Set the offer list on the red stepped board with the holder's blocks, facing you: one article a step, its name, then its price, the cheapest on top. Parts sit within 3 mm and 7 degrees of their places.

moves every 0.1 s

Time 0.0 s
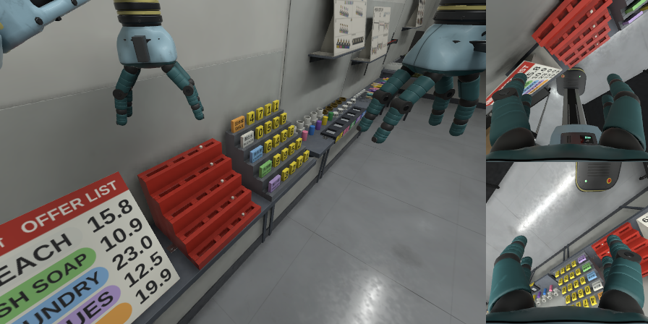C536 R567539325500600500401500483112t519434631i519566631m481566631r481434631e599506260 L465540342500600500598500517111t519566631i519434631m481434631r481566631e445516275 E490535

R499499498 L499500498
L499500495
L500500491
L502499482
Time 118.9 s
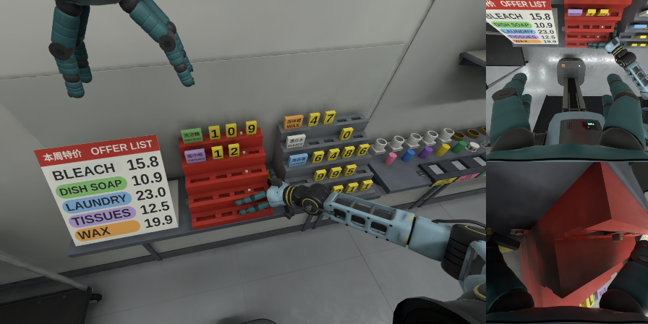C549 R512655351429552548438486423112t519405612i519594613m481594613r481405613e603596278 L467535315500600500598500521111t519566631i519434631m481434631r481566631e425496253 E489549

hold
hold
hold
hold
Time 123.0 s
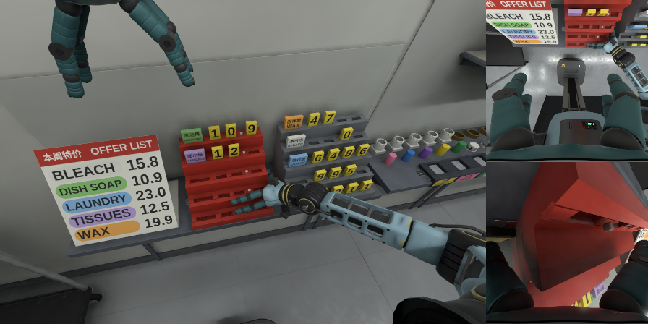C549 R508652350429552547438484423112t519405613i519594613m481594613r481405613e602598276 L467535315500600500598500521111t519566631i519434631m481434631r481566631e425496253 E489549

R502501503
R502502504
R501503503
R501504502
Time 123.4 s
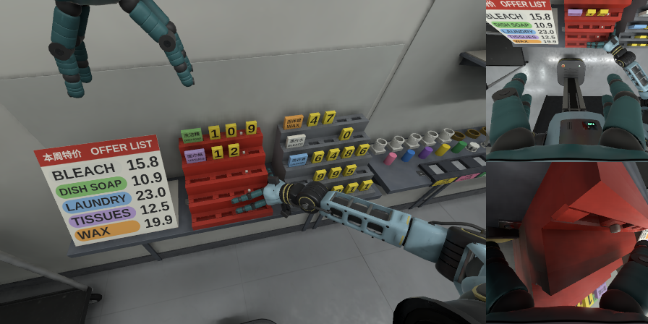C549 R509653351429552547438484423112t519405613i519594613m481594613r481405613e602598277 L467535315500600500598500521111t519566631i519434631m481434631r481566631e425496253 E489549

R500504500
R500504500
R500503499
R501502499
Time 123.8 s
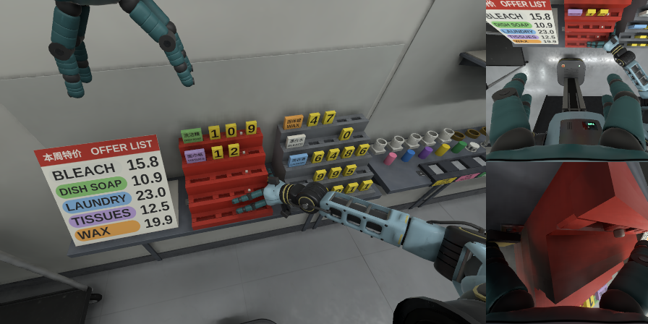C549 R509654352429552548438485423112t518405612i519594613m481594613r481405613e601598278 L467535315500600500598500521111t519566631i519434631m481434631r481566631e425496253 E489549

R502502498
R502501498
R502501497
R502500497
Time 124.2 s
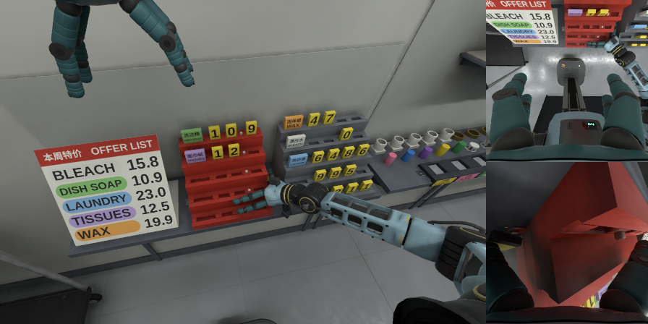C549 R510654352429552548437485423112t518405613i519594613m481594613r481405613e602598278 L467535316500600500598500521111t519566631i519434631m481434631r481566631e425496253 E489549

Rt501501500
hold
hold
hold
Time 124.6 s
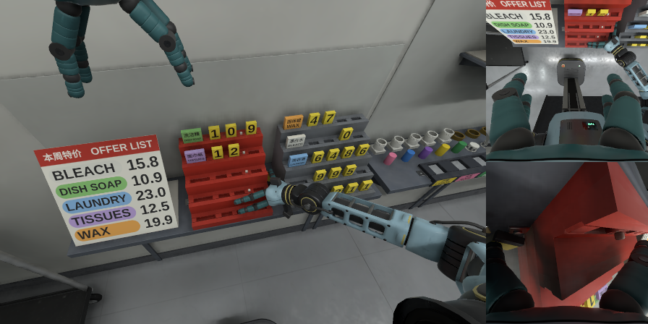C549 R511654352429552548437485423112t518408615i519594613m481594613r481405613e602597277 L467535315500600500598500521111t519566631i519434631m481434631r481566631e425496253 E489549

Rt502497497
hold
R497500495499498500500t502496496
R499500493498497499500t502496496
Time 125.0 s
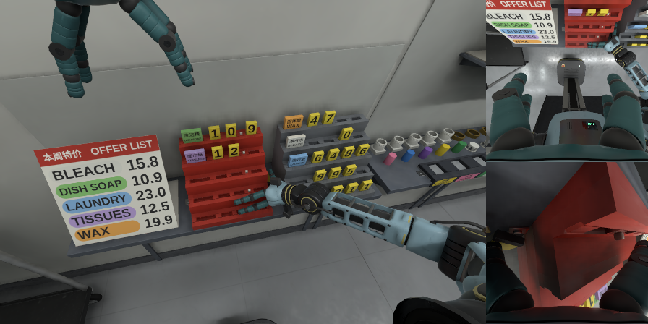C549 R511654351429553547438486423112t518408615i519594613m481594613r481405613e602597277 L467535315500600500598500521111t519566631i519434631m481434631r481566631e425496253 E489549

R500500492498495499500t502495496e504488510
R501501491497495499500e505486511
R502501491497495498500t501496497e505486511
R502500491498494498500
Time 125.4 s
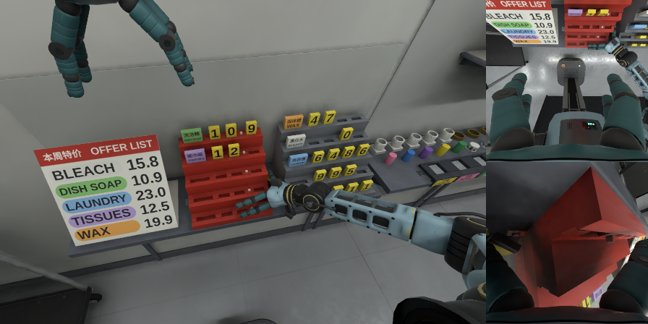C549 R511655349428555543441485420112t520402610i519594613m481594613r481405613e604593280 L467535315500600500598500521111t519566631i519434631m481434631r481566631e425496253 E489549

R502499491498494498500t500501501
R501499491498494498500t500502502
R501499491498494498500t500502502
R501499492498494498500t500503502
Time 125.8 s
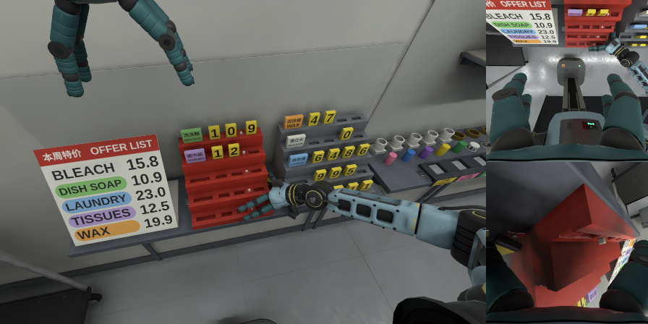C549 R512655347427557537446485417112t519404611i519594613m481594613r481405613e605590282 L467535315500600500598500521111t519566631i519434631m481434631r481566631e425496253 E489549

R502500492498494497500
R502500492498494497500t499502501
R501500491498494498500
R500500491498494498500t500497498
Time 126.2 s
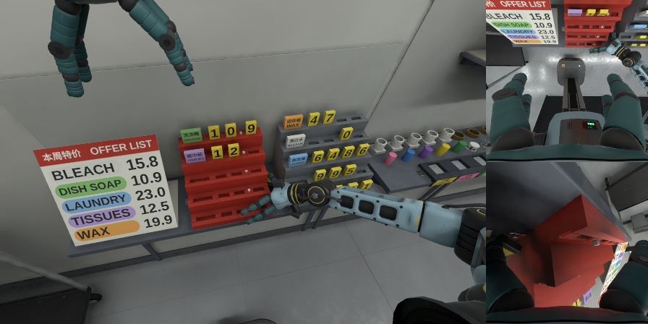C549 R513655344427560531452486414112t518409615i519594613m481594613r481405613e606589282 L467535315500600500598500521111t519566631i519434631m481434631r481566631e425496253 E489549

Rt500496497
Rt501497497
hold
hold
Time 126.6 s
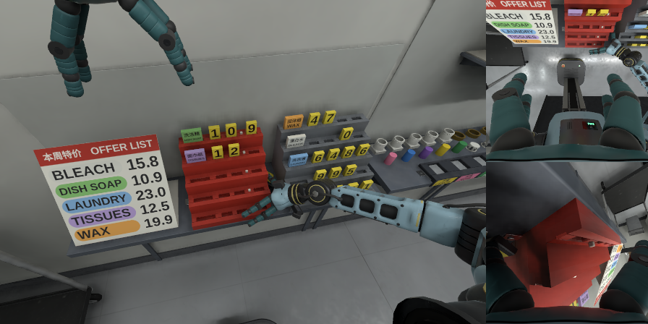C549 R513655343426561528454485413112t519405612i519594613m481594613r481405613e606589282 L467535315500600500598500521111t519566631i519434631m481434631r481566631e425496253 E489549

hold
hold
hold
hold
R499498499
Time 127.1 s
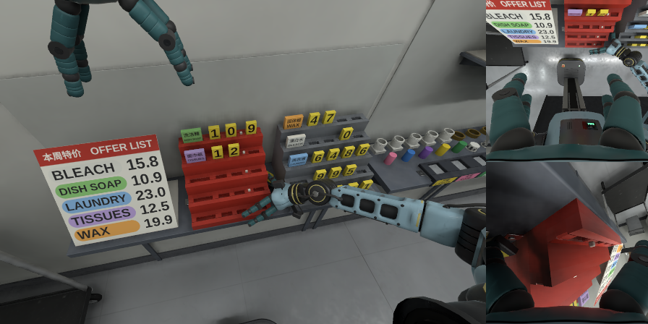C549 R514655343426561528454485413112t519406613i519594613m481594613r481405613e606588282 L467535315500600500598500521111t519566631i519434631m481434631r481566631e425496253 E489549

R499497499
R500496499
R499495499
R499494500500501501500t500497497
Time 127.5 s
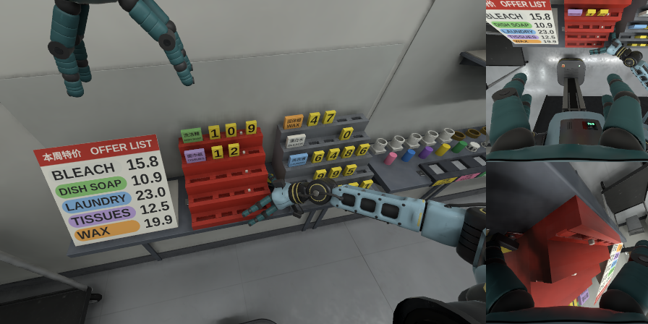C549 R514654343426561528454485413112t519407614i519594613m481594613r481405613e606588282 L467535315500600500598500521111t519566631i519434631m481434631r481566631e425496253 E489549

R498493501501503501500t500498498
R497493501501504502500t500499499
R496494502501505502500
R495495502501505502500
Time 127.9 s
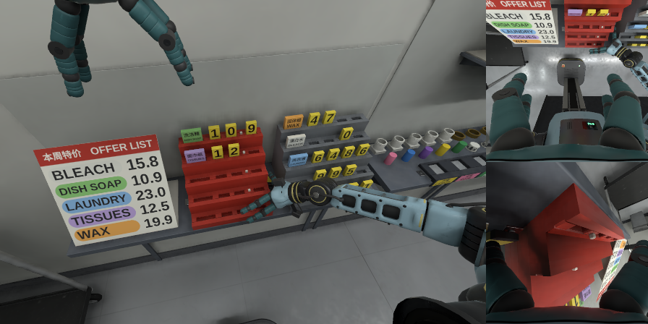C549 R513652344427560532450485415112t519407614i519594613m481594613r481405613e607587282 L467535315500600500598500521111t519566631i519434631m481434631r481566631e425496253 E489549

R494496503502505502500
R494497503502505502500
R494497503502505502500
R494497504502504502500
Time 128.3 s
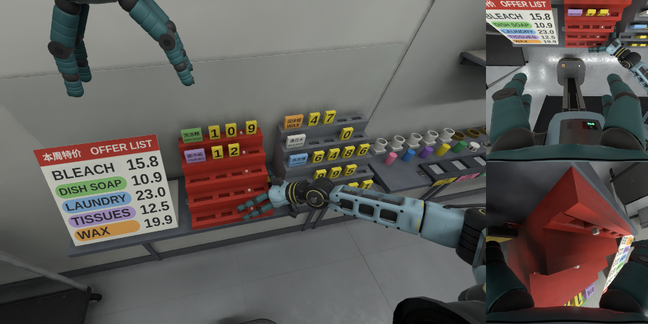C549 R511651346427558537446485417112t519407614i519594613m481594613r481405613e606588282 L467535315500600500598500521111t519566631i519434631m481434631r481566631e425496253 E489549

R494498504501504502500
R495499505501504502500e495505501
R495500504501504502500e495505501
hold
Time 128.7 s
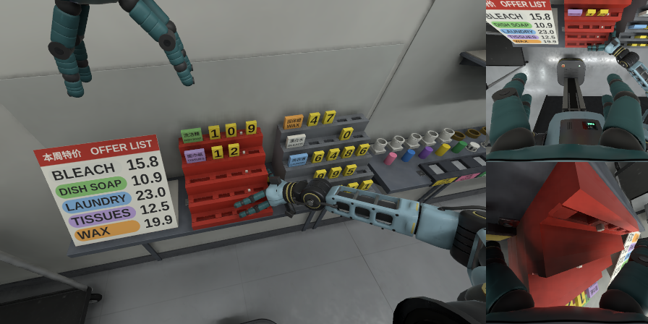C549 R510651348427555541443484419112t519407614i519594613m481594613r481405613e605590281 L467535315500600500598500521111t519566631i519434631m481434631r481566631e425496253 E489549

hold
hold
hold
hold
hold
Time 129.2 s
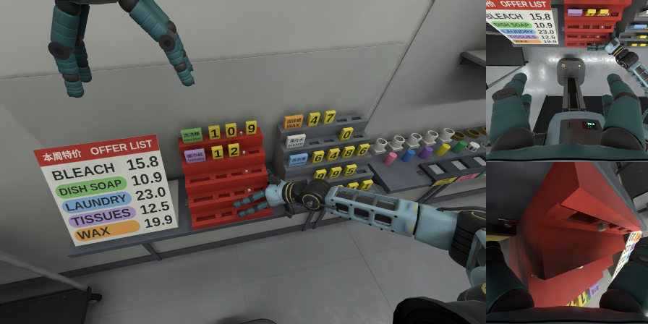C549 R510651348428555541442484420112t519407614i519594613m481594613r481405613e605591281 L467535315500600500598500521111t519566631i519434631m481434631r481566631e425496253 E489549

R500500500501499502500
R502502503502499503500
R503504504502499504500
R503505504502499504500e498496507
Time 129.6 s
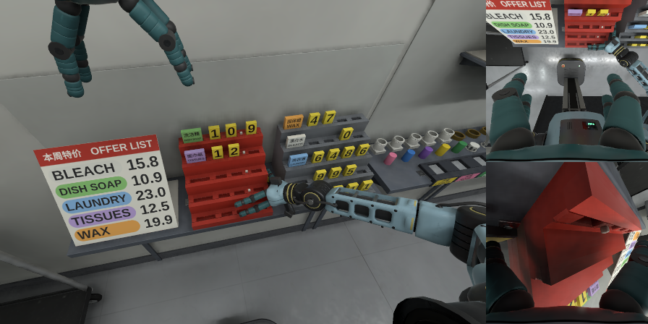C549 R510652349425552541444484419112t519407614i519594613m481594613r481405613e605589283 L467535315500600500598500521111t519566631i519434631m481434631r481566631e425496253 E489549

R502506502
R501506500
R500505499
hold
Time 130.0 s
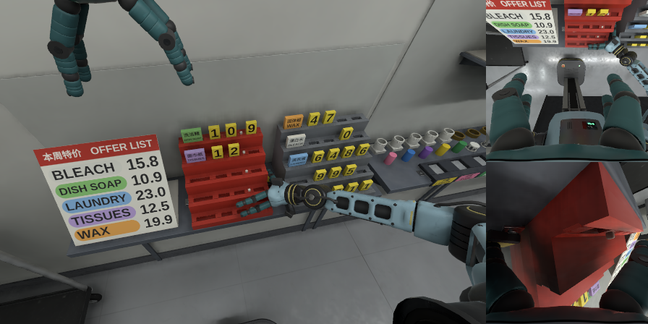C549 R511653350424550542444484418112t518407614i519594613m481594613r481405613e604589284 L467534315500600500598500521111t519566631i519434631m481434631r481566631e425496253 E489549

Rt500498499
Rt501498498
hold
hold
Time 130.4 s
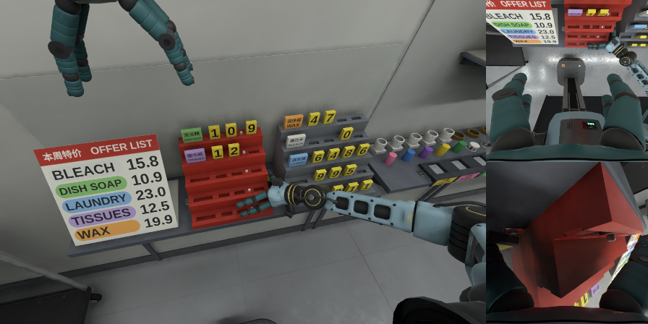C549 R511654350425550542444485418112t517405612i519594613m481594613r481405613e604589284 L467535316500600500598500521111t519566631i519434631m481434631r481566631e425496253 E489549

Rt502500500
R498500498
hold
hold
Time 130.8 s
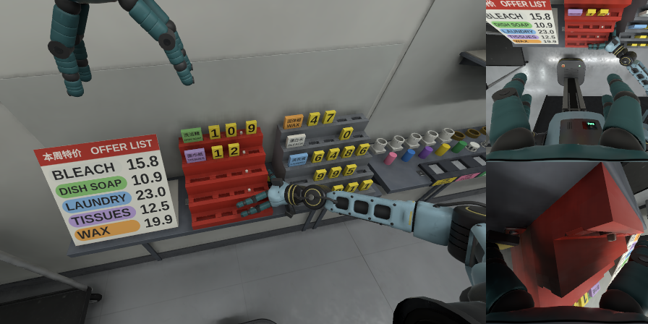C549 R511654350425550542444485418112t518405612i519594613m481594613r481405613e604589284 L467535316500600500598500521111t519566631i519434631m481434631r481566631e425496253 E489549

Rt502500500
hold
R500500498t503500500
R501501496
R502501494
R502501492
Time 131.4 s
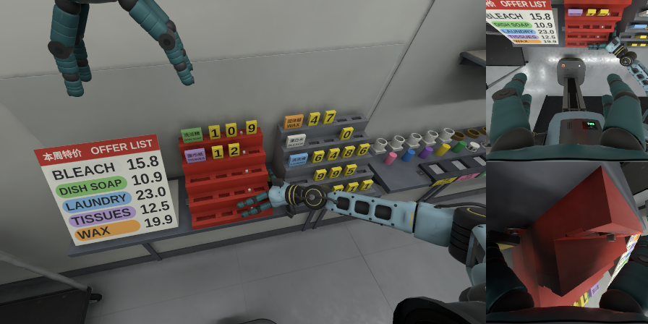C549 R512654350425550542445485418112t518405612i519594613m481594613r481405613e605590283 L467535316500600500598500521111t519566631i519434631m481434631r481566631e425496253 E489549

R502500491
R501500490
R500500489t502502501
R499500491t502502502
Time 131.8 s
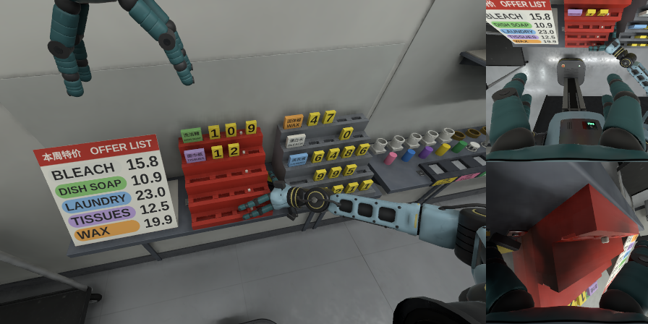C549 R512654347425550542445485418112t519405612i519594613m481594613r481405613e606589282 L467534315500600500598500521111t519566631i519434631m481434631r481566631e425496253 E489549

hold
Rt501500500
hold
Rt499501501
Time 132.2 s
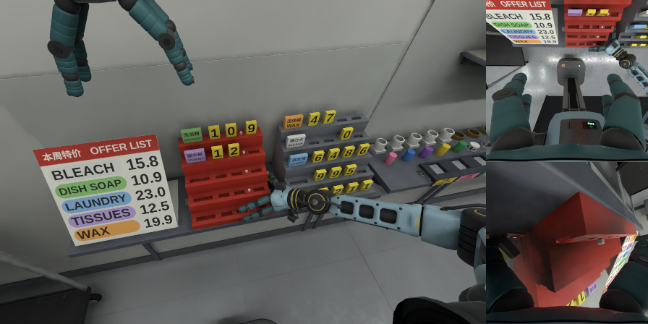C549 R513654346424550542444484418112t520405612i519594613m481594613r481405613e606588282 L467534315500600500598500521111t519566631i519434631m481434631r481566631e425496253 E489549

Rt499501501
Rt499501501
Rt499501501
hold
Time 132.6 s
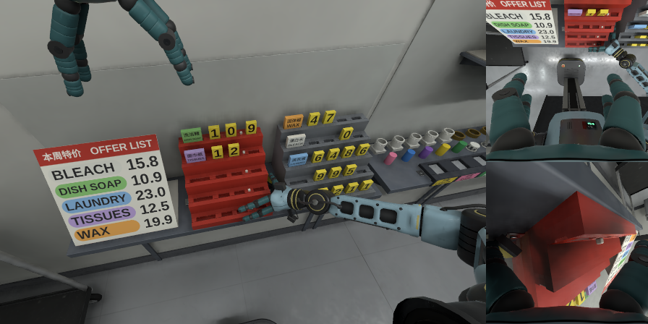C549 R512654346424550542444484418112t519405613i519594613m481594613r481405613e606589282 L467534315500600500598500521111t519566631i519434631m481434631r481566631e425496253 E489549

hold
hold
R498500499499500500500
R497501501498500498500
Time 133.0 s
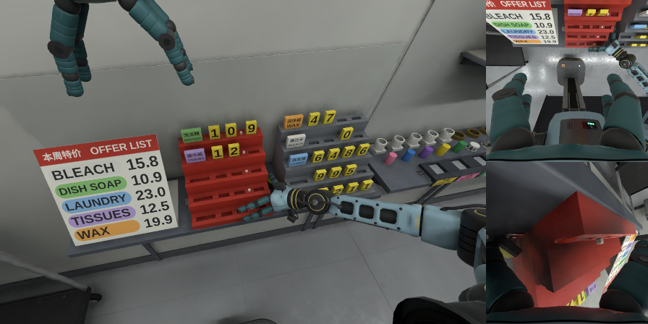C549 R512654346424550541444484418112t519405613i519594613m481594613r481405613e606589282 L467534315500600500598500521111t519566631i519434631m481434631r481566631e425496253 E489549

R497502503498501497500
R497502504498501497500
R497502504498501497500
R498502502
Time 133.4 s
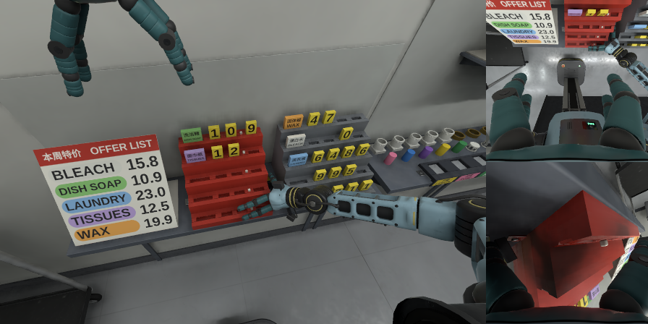C549 R512656347426554541443483419112t519405612i519594613m481594613r481405613e605586285 L467535315500600500598500521111t519566631i519434631m481434631r481566631e425496253 E489549

R498501501
Rt500502502
hold
hold
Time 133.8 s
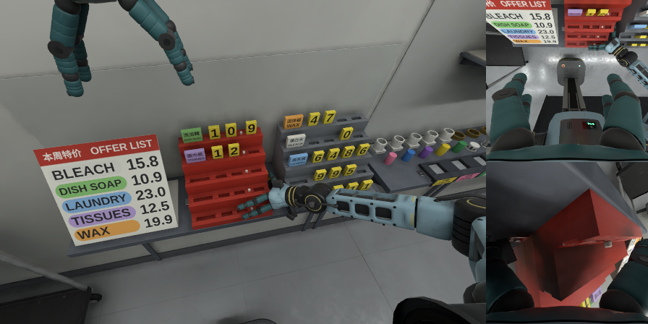C549 R512656348427555541443484420112t518406613i519594613m481594613r481405613e604586286 L467534315500600500598500521111t519566631i519434631m481434631r481566631e425496253 E489549

hold
R499498498r500501500
R501498498
R502497499
R502497499500500499500t500501500r500500499e501500498
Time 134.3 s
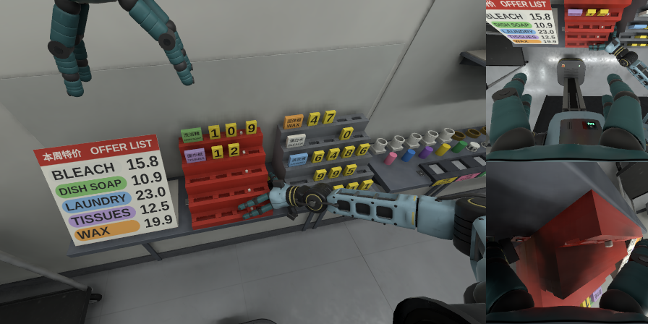C549 R513656348427555541443484420112t518406614i519594613m481594613r481407614e605586286 L467535315500600500598500521111t519566631i519434631m481434631r481566631e425496253 E489549

R501495500e501501497
R500493499t500499499
R499492499500500499500r500495496
R499491500
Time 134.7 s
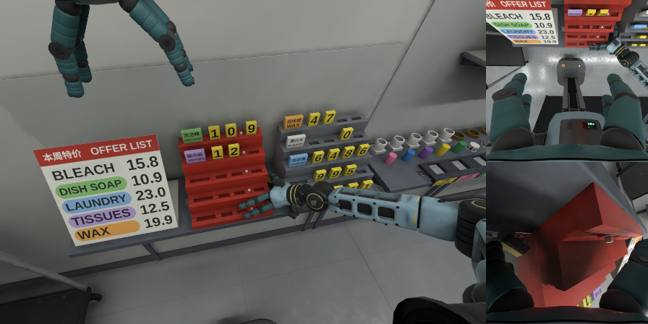C549 R513655349428555541443484420112t518408615i519594613m481594613r481411617e605586285 L467535315500600500598500521111t519566631i519434631m481434631r481566631e425496253 E489549

R498492500
R498492501t500499499
R498492500
R499491501
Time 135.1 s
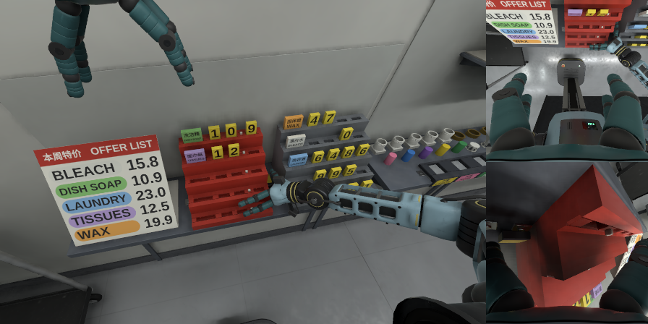C549 R513652349428556541443484420112t518406613i519594613m481594613r481406613e606586284 L467535315500600500598500521111t519566631i519434631m481434631r481566631e425496253 E489549

R499491501
R498491501
R497492500
R497493500
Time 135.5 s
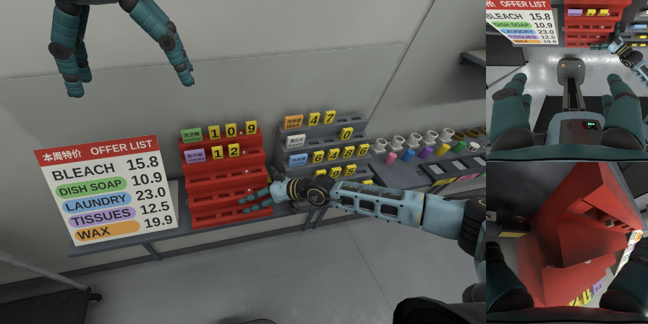C549 R513650350428556541443484420112t518406613i519594613m481594613r481406613e606585284 L467535315500600500598500521111t519566631i519434631m481434631r481566631e425496253 E489549

R496493501501500501500
R496493501
R495493501501500502500
R494494500501500502500
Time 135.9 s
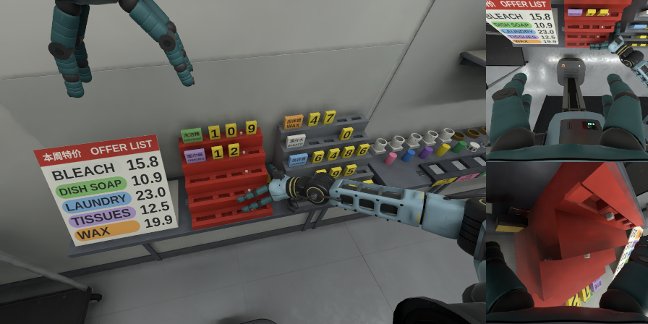C549 R512648350427555541443484419112t518406613i519594613m481594613r481406613e606585285 L467535315500600500598500521111t519566631i519434631m481434631r481566631e425496253 E489549

R493496500501500503500
R492497500501500503500
R493498500501500503500
R495499499
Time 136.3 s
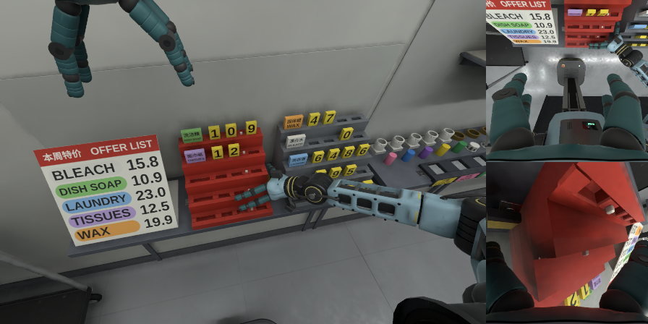C549 R510647351425552541443483419112t518406613i519594613m481594613r481406613e605586285 L467535315500600500598500521111t519566631i519434631m481434631r481566631e425496253 E489549

hold
hold
hold
R498500498
R497502498501499501500e497507498
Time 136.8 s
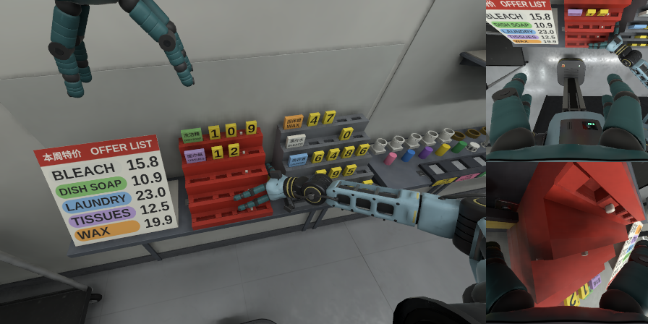C549 R509647351425551542444483419112t518406613i519594613m481594613r481406613e605586285 L467535315500600500598500521111t519566631i519434631m481434631r481566631e425496253 E489549

R496504498e496514493
R496506498502498503500e495520488
R498506497e494523485
R500507497502499503500
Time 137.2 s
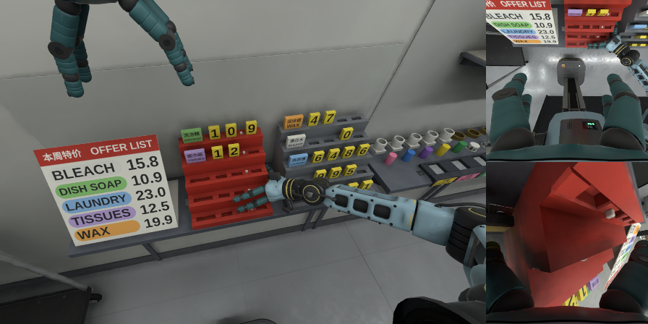C549 R508649350423549541445483418112t518406613i519594613m481594613r481406613e604591282 L467535315500600500598500521111t519566631i519434631m481434631r481566631e425496253 E489549

R500507498502499503500
R500508498
R500507498501500502500
R500507498
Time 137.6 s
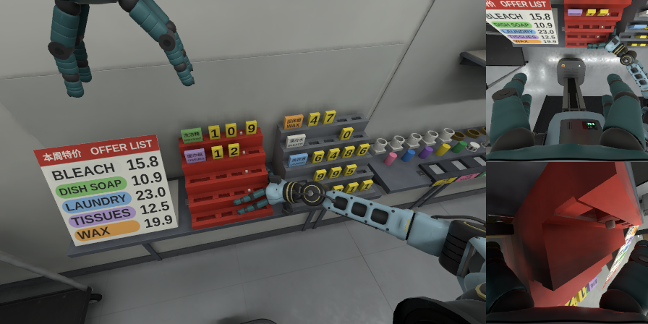C549 R508651350421547541447483417112t518406613i519594613m481594613r481406613e602596279 L467535315500600500598500521111t519566631i519434631m481434631r481566631e425496253 E489549

R500507499
R499506498
R500504496
R501502493t501499499
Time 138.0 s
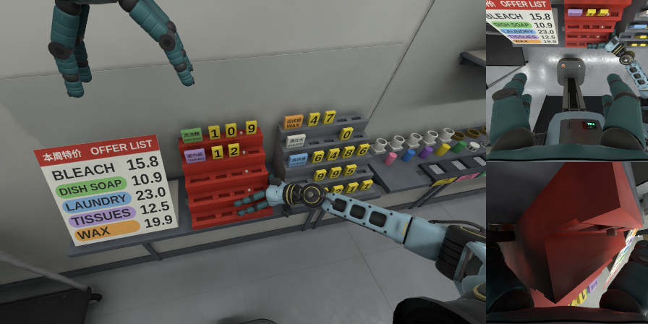C549 R508653350421546541447483417112t517406613i519594613m481594613r481406613e602597278 L467535315500600500598500521111t519566631i519434631m481434631r481566631e425496253 E489549

R501501492
R501500491
R500500490499500501500t502499499
R500500490t503499500
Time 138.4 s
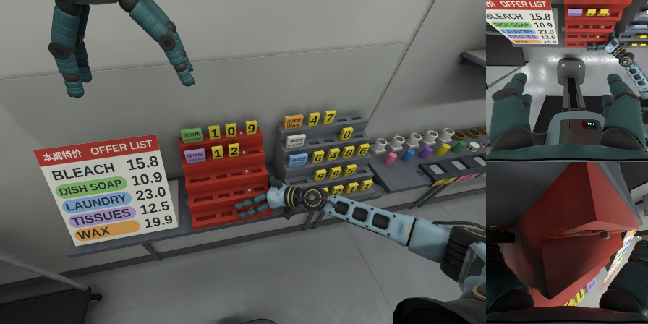C549 R509653348421546542447484417112t517406613i519594613m481594613r481406613e603597277 L467535315500600500598500521111t519566631i519434631m481434631r481566631e425496253 E489549

R500500490
R501499490
R500499490
R500499490t502503502
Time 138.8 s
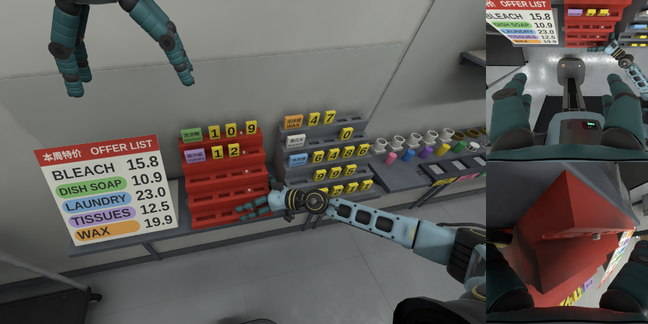C549 R509653346421546542447484417112t519403611i519594613m481594613r481406613e604596276 L467535315500600500598500521111t519566631i519434631m481434631r481566631e425496253 E489549

R500500490t502503503
R500500490
R500501490t502502502
R500501490
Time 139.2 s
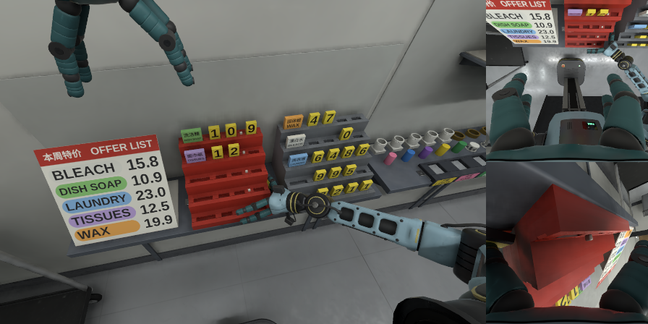C549 R510653343421546542447484417112t519404612i519594613m481594613r481406613e606595275 L467535315500600500598500521111t519566631i519434631m481434631r481566631e425496253 E489549

R500501490t502503503
R499501490t501504503
R499502490
R499502489
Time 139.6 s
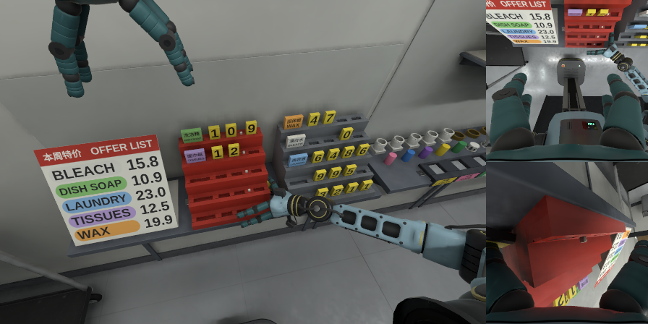C549 R511653341422546542447484417112t519405612i519594613m481594613r481406613e607594275 L467535315500600500598500521111t519566631i519434631m481434631r481566631e425496253 E489549

R499502489t502502501
R499499501500500500500
Rt503500499
Rt503498498
